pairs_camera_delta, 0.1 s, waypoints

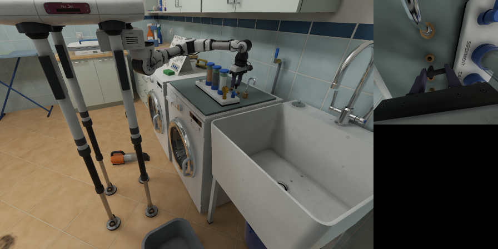R 303 -248 1111, -5 80 59, -80 32 -50, 43. Base. Camera 1307, -1 -85 -53

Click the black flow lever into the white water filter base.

position x=-22 y=-21 z=+15 rotation rx=+0.0 ry=-19.5 rz=-12.5 grip=-9 | base forward=+0 left=+0 turn_left=+0.0
